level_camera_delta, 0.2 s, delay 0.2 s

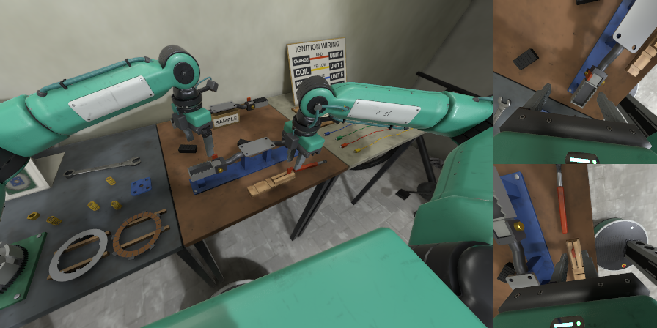R 150 369 363, -1 100 1, 44 1 -90, 28. L -142 317 389, 0 100 0, 73 0 -69, 92. Head -19 46. Camera 1272, 0 72 69, 100 0 0

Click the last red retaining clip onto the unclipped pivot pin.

R494521503499499499500 L500500500500500500500
